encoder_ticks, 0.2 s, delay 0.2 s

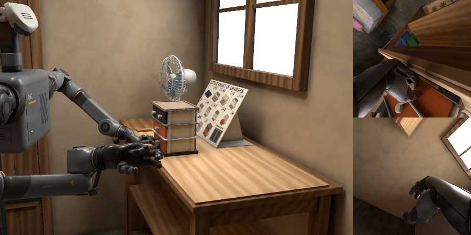R joints -1 73 -33 128 -52 -72 21, 518 -357 939, 52 -84 12, 83 53 15, 50, tips 17 14 124, 27 80 125, 6 80 125, -13 40 67. L joints -26 90 -15 115 -88 -21 51, 506 355 796, 95 31 0, -27 84 46, 24, tips 16 -26 124, 25 -65 125, 6 -67 125, -13 -40 64. Torso joints 516. Base. Camera 590 -1274 1262, 1 98 -21, 100 0 1
2033,2876,1674,3508,1458,1228,2286,50,17,14,124,27,80,125,6,80,125,-13,40,67,1756,3075,1876,3358,1050,1809,2628,24,16,-26,124,25,-65,125,6,-67,125,-13,-40,64,516,0,0,2048

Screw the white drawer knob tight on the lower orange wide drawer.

2033,2876,1674,3508,1458,1228,2286,50,17,14,124,27,80,125,6,80,125,-13,40,67,1750,3084,1874,3353,985,1772,2742,25,16,-26,124,25,-69,125,6,-66,125,-13,-40,67,516,0,0,2048
